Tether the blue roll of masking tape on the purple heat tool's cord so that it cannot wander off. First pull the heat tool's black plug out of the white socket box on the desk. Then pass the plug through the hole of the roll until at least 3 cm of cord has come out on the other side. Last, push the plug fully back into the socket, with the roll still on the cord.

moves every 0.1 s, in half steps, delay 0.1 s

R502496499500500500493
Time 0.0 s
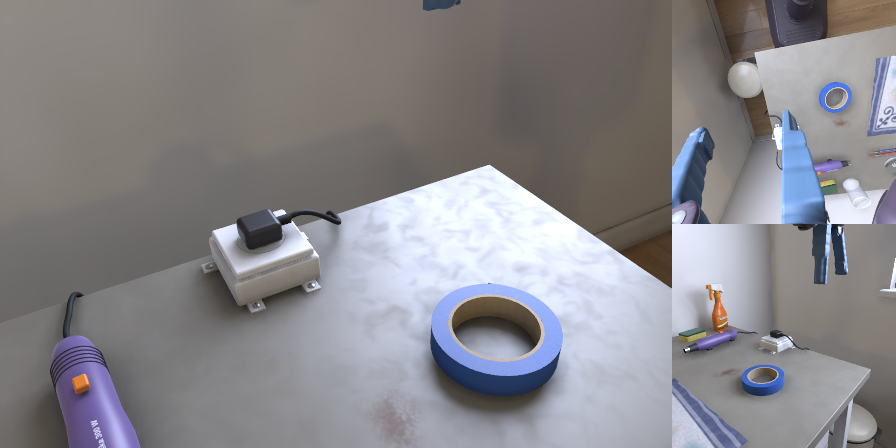C536 R520542392499600500544501410116e556415399

R493504494
R478518488500500500485
R461532479
R445542473500502500484
R433546469
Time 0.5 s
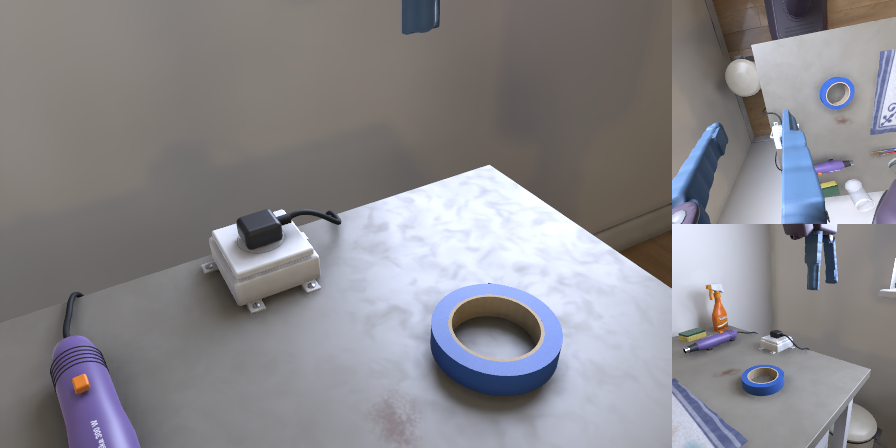C536 R511549388501600500543500410087e546422395

R435550469499500503485
R430550466500500504500
R432554466500500504485
R434556467500502504500
R435558469500502504494
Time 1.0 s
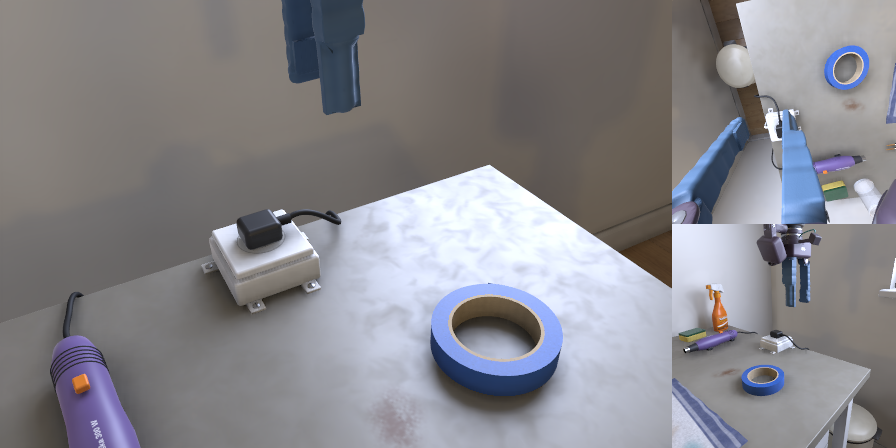C536 R493564379501600500543500410058e530440386

R443562472
R449562476
R460552482
R479538487
R486518493
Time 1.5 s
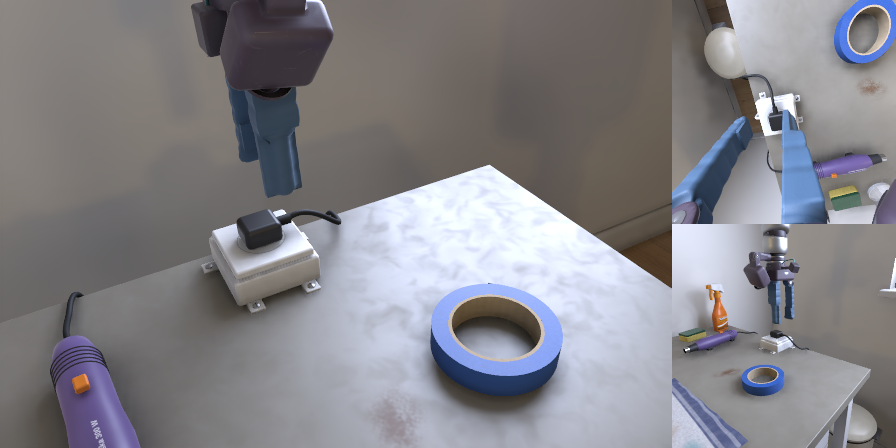C536 R480580373501600500543500410056e521458380

R497510497
R499504498
R500500500
R502500499
hold
